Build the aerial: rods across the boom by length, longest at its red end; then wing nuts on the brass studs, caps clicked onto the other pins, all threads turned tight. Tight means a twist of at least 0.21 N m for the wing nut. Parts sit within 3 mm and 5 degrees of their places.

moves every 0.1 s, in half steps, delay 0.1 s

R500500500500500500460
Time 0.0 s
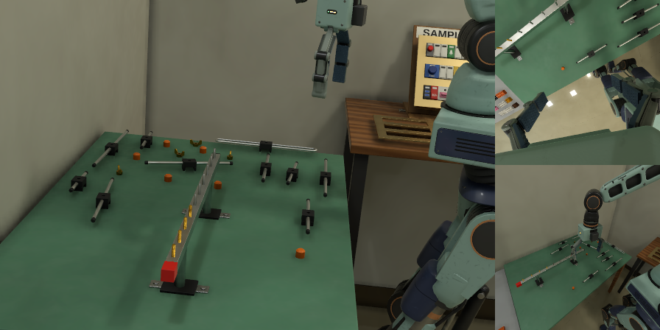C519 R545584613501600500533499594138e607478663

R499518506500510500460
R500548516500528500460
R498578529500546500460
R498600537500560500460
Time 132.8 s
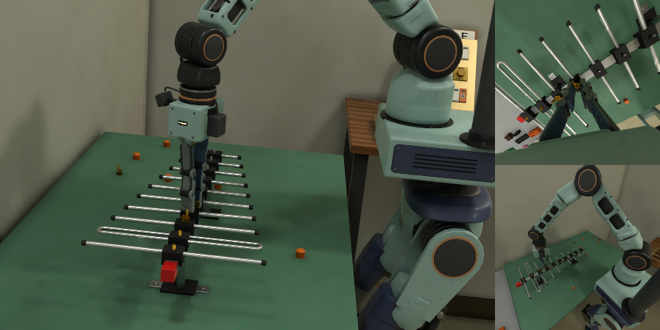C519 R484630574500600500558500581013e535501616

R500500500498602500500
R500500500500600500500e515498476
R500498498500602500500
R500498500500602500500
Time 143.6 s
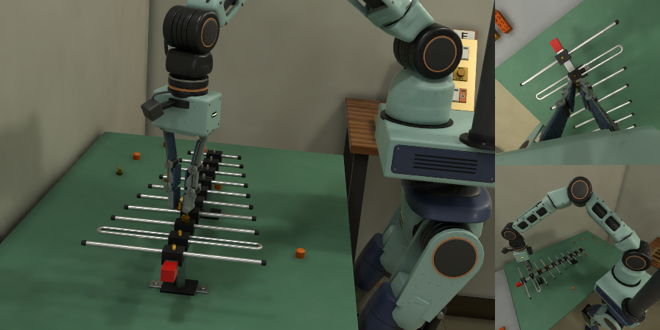C519 R482620547500600501406500534013e525512614

R501502494498498500500
R500500500
hold
hold
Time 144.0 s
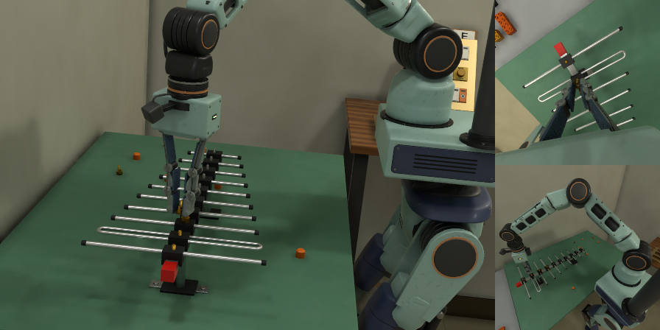C519 R482620546500600500406500533013e525512614

hold
R500514502
R503530503
R503534503
R500530502e489514498
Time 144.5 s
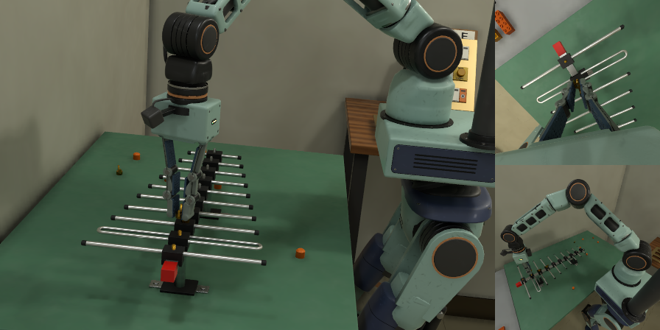C519 R482624547500600500406500533013e524514613

R500522500e489514498
R500516500
R500510500
R500508500500508500500
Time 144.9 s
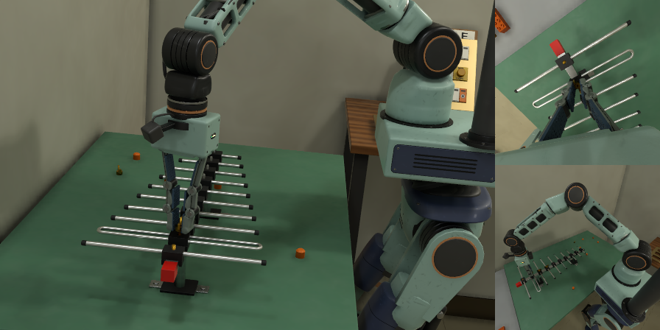C519 R482629547500600500406500533013e523516613

R500504500500548500500
R500502500500592500500
R500502500500614500500
R498502500500616500500
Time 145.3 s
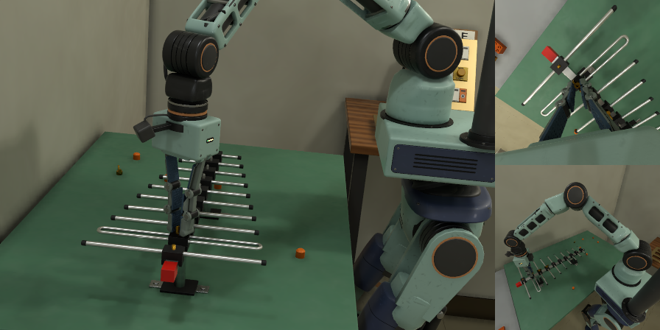C519 R482629547500600500430500572013e526514609

R498502500500616500500
R498502500500608500500e518492480
R498500500500568500500
R498500500500524500500
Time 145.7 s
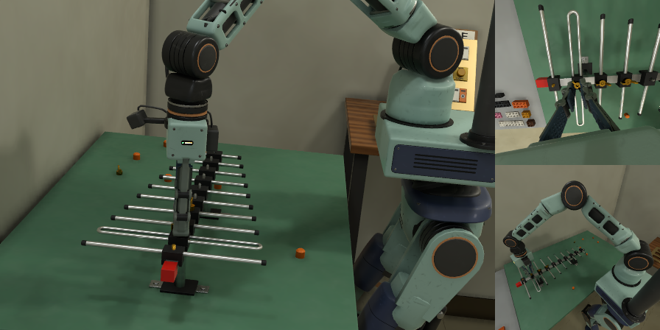C519 R482629546500600500503500600013e530512604

hold
hold
R498500500500500502510
R498500500500500502508
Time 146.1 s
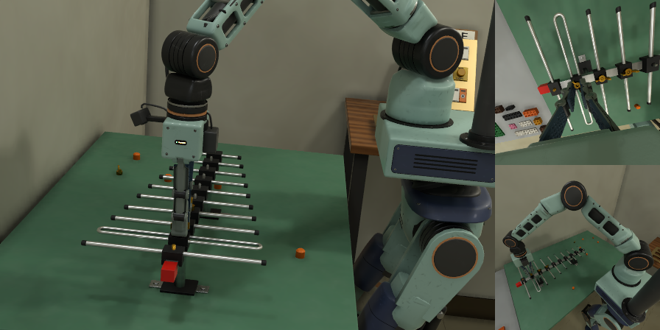C519 R482629546500600500508500600014e530512604

hold
R500500500
R500498500
R500480500
R501464496500500500479
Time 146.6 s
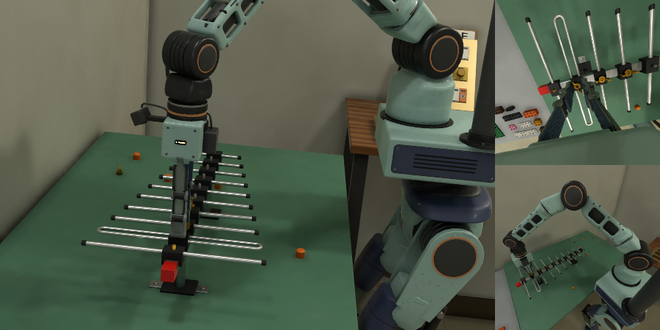C519 R482629547500600501508499600021e530511604

R501476477
R502500463
R501516469500500498500
R495518489
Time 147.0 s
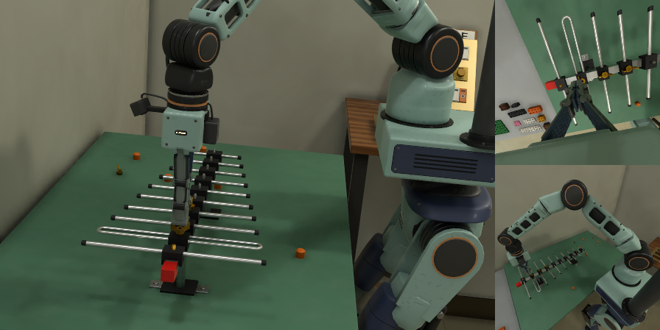C519 R482625541500600501508499600000e531513601

R477514507
R461506519
R470502539
R489500554
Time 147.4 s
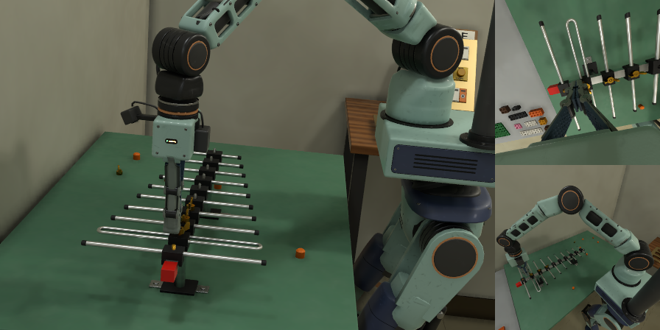C519 R477628543500600500508500600000e528515603

R518500553
R541500536
R553500507
R553502482
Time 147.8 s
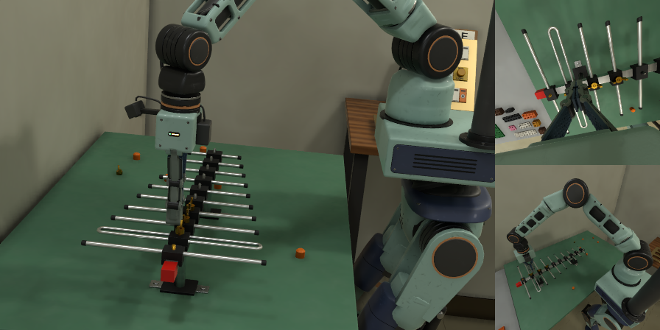C519 R482628553500600500508500600000e531508608

R536500457
R511500446
R484500446
R461502462
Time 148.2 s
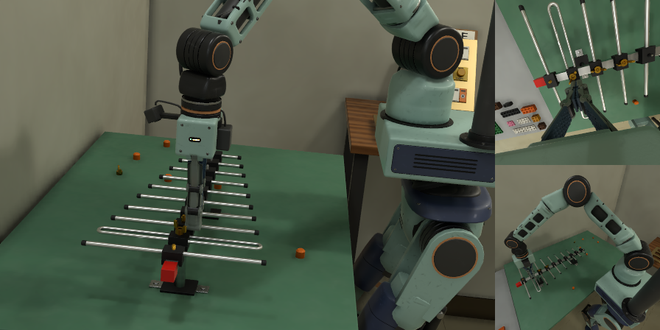C519 R487628544500600500508500600000e532511602

R447500491
R444500516
R462500541e482500529
R489502554e494480538
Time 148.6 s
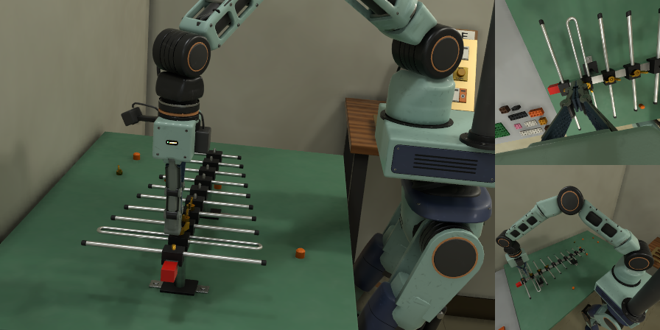C519 R477628543501600500508500600000e528516603

R516500554e510466535
R539500538e520462524
R551500509e524468507
R554500484e521480491
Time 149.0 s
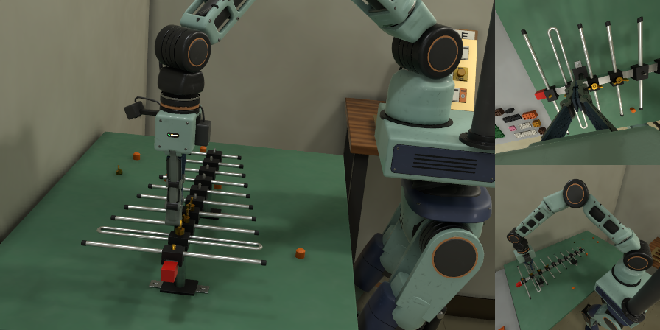C519 R481628552500600500508500600000e531509608

R538500459e514500479
R513500446
R486502448
R462502459
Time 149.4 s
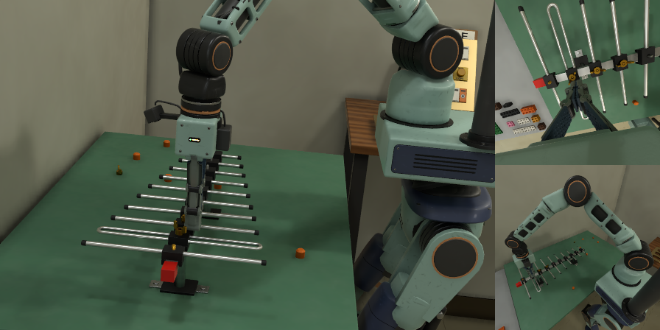C519 R487628544500600500508500600000e532511602

R448502489
R445500512
R462500539
R485500552
